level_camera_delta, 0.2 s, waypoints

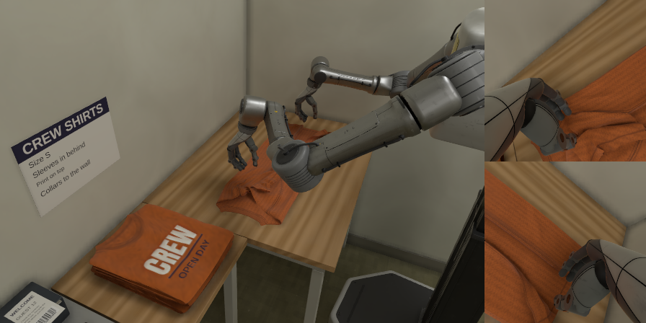R 303 763 1470, 36 92 -17, -83 40 38, 32, tips 15 26 134, 25 75 135, 6 75 135, -12 76 131. L 23 747 1080, 36 91 -17, 83 -40 -39, 32, tips 15 -26 134, 25 -75 135, 6 -75 136, -11 -75 132. Base. Camera 854, 0 56 83, 100 0 0

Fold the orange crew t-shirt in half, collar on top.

R500499501500500501501t500500500i500500500m500501500r500500500 L499499500501500501499t500501500i500500500m500500500r500500500 B500500500
